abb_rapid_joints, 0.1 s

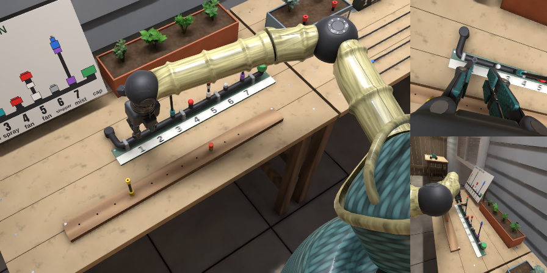R joints 100 11 82 94 85 79 -104, 746 185 122, 26 3 -97, 13 -99 0, 32. Torso joints 565. Camera -13 351 1159, 51 -25 -82, -44 -90 0
MoveAbsJ [99.8,11.4,81.8,94.2,84.5,79.5,-103.5], vmax, fine, tool0;
g_MoveTo 31.8;
Set_torso [565.4];

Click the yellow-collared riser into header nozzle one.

MoveAbsJ [101.2,8.5,82.9,96.3,85.7,81.1,-98.8], vmax, fine, tool0;
Set_torso [564.6];
